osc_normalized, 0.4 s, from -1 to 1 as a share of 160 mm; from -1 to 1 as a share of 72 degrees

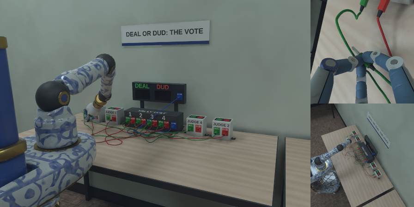R 629 362 58, 14 71 -69, -12 -68 -73, 2, tips 0 -5 143, 11 2 145, -11 4 145. Base. Camera -574 -703 489, 88 43 -21, 43 -90 -2

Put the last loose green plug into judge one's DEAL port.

[0.007, -0.199, -0.038, 0.018, -0.006, -0.077, 1.00, 0.000, 0.000, 0.000, 0.000, 0.000, 0.000, 0.000, 0.000, 0.000, 0.000, 0.000, 0.000]
